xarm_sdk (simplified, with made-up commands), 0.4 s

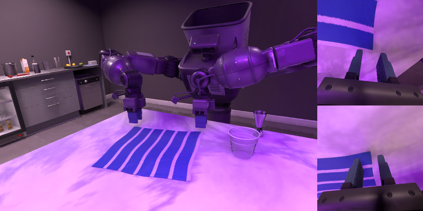R 667 -141 42, 0 -1 -100, -96 -28 1, 32. L 585 127 43, 0 0 -100, -96 -29 0, 32. Camera 1250 420 348, -77 -57 -30, -58 81 -6
right.set_servo_cartesian([666.6, -141.0, 42.1, 179.6, -0.5, -73.8])
right.set_gripper_position(289)
left.set_servo_cartesian([584.9, 126.8, 42.9, -179.9, -0.2, -73.4])
left.set_gripper_position(289)

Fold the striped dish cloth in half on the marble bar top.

right.set_servo_cartesian([667.8, -138.9, 25.7, 179.6, -0.5, -73.7])
left.set_servo_cartesian([586.0, 126.9, 23.1, -179.9, -0.2, -73.3])
